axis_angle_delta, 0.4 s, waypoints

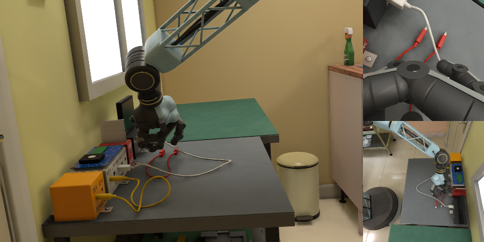R 822 -268 853, -21 -56 -81, -97 -2 26, 19, tips 0 -12 165, 30 -54 60, 0 30 178, -30 -55 59. Camera 1006 782 1126, -22 -96 -20, -97 24 -10

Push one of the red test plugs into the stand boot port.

position: 1.2 -0.1 -1.7; rotation: -0.57 -0.07 -0.82 1.3; gripper: 2.0; thumb: 0.0 0.0 0.0; index: 0.0 0.1 0.0; middle: 0.0 0.0 0.0; ring: 0.0 0.0 -0.1
